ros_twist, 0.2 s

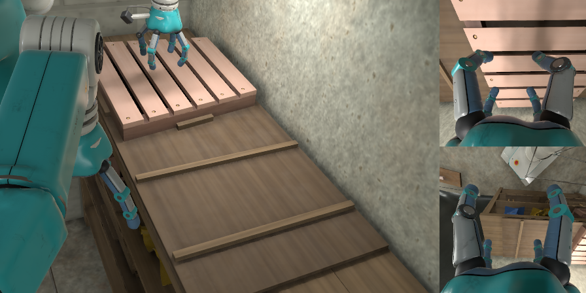R 290 12 1060, 0 0 -100, 0 100 0, 126, tips 0 -73 123, 72 0 123, 0 72 123, -72 0 123. L 164 620 956, -2 0 -100, -100 7 2, 82, tips 0 48 123, 49 0 123, 0 -47 123, -47 0 123. Base. Camera 543 -377 1508, -17 78 -60, 96 28 9

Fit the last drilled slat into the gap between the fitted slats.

right_twist: {linear: {x: 0.000, y: 0.000, z: 0.000}, angular: {x: 0.00, y: 0.00, z: 0.00}}
right_gripper: {position: 0.126}
right_thumb: {thumb_x: 0.000, thumb_y: 0.000, thumb_z: 0.000}
right_index: {index_x: 0.000, index_y: 0.000, index_z: 0.000}
right_middle: {middle_x: 0.000, middle_y: 0.000, middle_z: 0.000}
right_ring: {ring_x: 0.000, ring_y: 0.000, ring_z: 0.000}
left_twist: {linear: {x: 0.024, y: -0.011, z: 0.010}, angular: {x: 0.00, y: 0.00, z: 0.00}}
left_gripper: {position: 0.083}
left_thumb: {thumb_x: 0.000, thumb_y: 0.000, thumb_z: 0.000}
left_index: {index_x: 0.000, index_y: 0.000, index_z: 0.000}
left_middle: {middle_x: 0.000, middle_y: 0.000, middle_z: 0.000}
left_ring: {ring_x: 0.000, ring_y: 0.000, ring_z: 0.000}
cmd_vel: {linear: {x: 0.000, y: 0.000}, angular: {z: 0.00}}
